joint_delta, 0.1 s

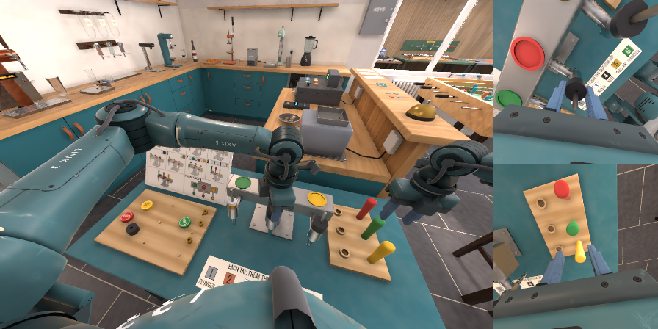R joints 111 63 -124 103 -84 74 -138, 441 -340 186, 0 0 -100, -10 -100 0, 46. L joints 92 16 -94 104 -89 86 -167, 382 -5 210, 0 0 -100, -97 -26 0, 36. Torso joints 454. Base. Head 11 40. Camera 112 17 591, 75 15 -64, 19 -98 0

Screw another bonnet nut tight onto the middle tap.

L498502502499503497496511 B500500500
